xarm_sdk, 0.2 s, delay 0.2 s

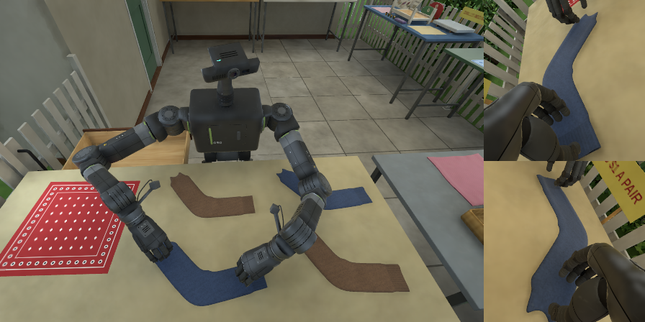R 518 -232 166, -1 0 -100, 70 72 -1, 39, tips 15 20 125, 21 74 125, 4 74 125, -12 75 122, -28 77 109. L 610 60 166, 1 0 -100, -21 98 0, 40, tips 15 -19 124, 21 -74 125, 4 -74 125, -12 -75 122, -27 -77 109. Base. Camera 849 -7 902, -69 7 -72, 8 100 2
right.set_servo_cartesian([517.8, -232.0, 166.5, -179.7, -0.2, 135.9])
right.set_gripper_position(348)
right.move_thumb(15.1, 19.7, 124.6)
right.move_index(21.0, 74.1, 125.2)
right.move_middle(4.0, 73.7, 125.4)
right.move_ring(-12.4, 74.9, 121.7)
right.move_little(-27.6, 76.8, 109.1)
left.set_servo_cartesian([609.6, 59.8, 166.5, -179.8, 0.3, -168.1])
left.set_gripper_position(352)
left.move_thumb(15.4, -19.4, 124.0)
left.move_index(20.9, -74.3, 125.2)
left.move_middle(4.1, -74.0, 125.3)
left.move_ring(-12.4, -74.8, 121.7)
left.move_little(-27.4, -76.9, 109.0)
base.move(0.0, 0.0, 0.0)

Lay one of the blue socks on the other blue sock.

right.set_servo_cartesian([517.2, -231.6, 148.4, -179.7, -0.1, 135.8])
right.set_gripper_position(354)
right.move_thumb(14.5, 19.0, 124.8)
right.move_index(20.9, 74.3, 125.2)
right.move_middle(4.1, 73.6, 124.9)
right.move_ring(-12.4, 74.7, 121.7)
right.move_little(-27.4, 76.9, 109.0)
left.set_servo_cartesian([609.1, 60.3, 148.8, -179.7, 0.0, -168.1])
left.set_gripper_position(354)
left.move_thumb(14.7, -19.0, 123.8)
left.move_index(20.9, -74.7, 125.1)
left.move_middle(4.1, -73.9, 125.3)
left.move_ring(-12.4, -74.6, 121.7)
left.move_little(-27.3, -76.8, 109.0)
base.move(0.1, 0.0, 0.0)
